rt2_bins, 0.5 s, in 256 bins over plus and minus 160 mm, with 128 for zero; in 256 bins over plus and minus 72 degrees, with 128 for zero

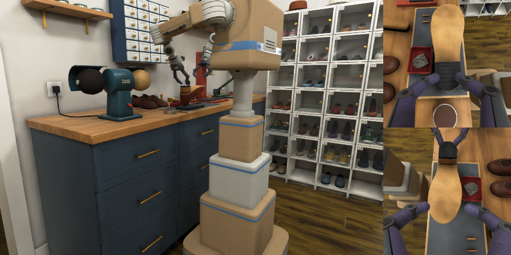R 432 -250 1117, 1 55 -84, 100 -1 0, 57, tips 0 -37 136, 0 37 136. L 433 -69 1084, 0 -57 -82, -100 0 0, 26, tips 0 22 146, 0 -21 146. Base. Camera -494 1155 1135, 56 -80 -22, -82 -58 0

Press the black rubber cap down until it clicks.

0 128 128 128 128 128 128 141 128 128 128 128 128 128 127 128 127 128 128 128 243 128 127 130 128 126 130 128 128 128
